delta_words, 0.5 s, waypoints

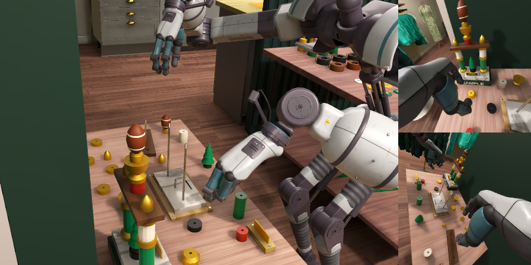R -71 396 1190, -1 100 0, -37 -1 -93, 61, tips 21 18 153, 30 99 155, 6 100 154. L 77 531 719, -28 95 17, 62 4 79, 27, tips 23 -24 147, 24 -89 139, 9 -54 91. Base. Camera 698, 3 47 88, 100 -6 0

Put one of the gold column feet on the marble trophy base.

R right 4 down 11 away 18 ccw 11 tipright 1 close 1t500500500i500501500m500499500 L left 47 down 102 near 26 tipaway 6 ccw 13 tipleft 7 close 1t500496492i500502500m500500499 B500500500
